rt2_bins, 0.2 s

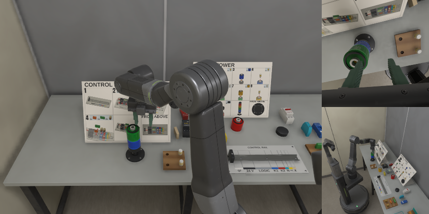R 544 40 212, 1 0 -100, -56 -83 0, 49. Base. Camera -155 313 918, 69 -35 -64, -45 -89 0

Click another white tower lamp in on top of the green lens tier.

0 112 98 121 128 128 141 171 128 128 128
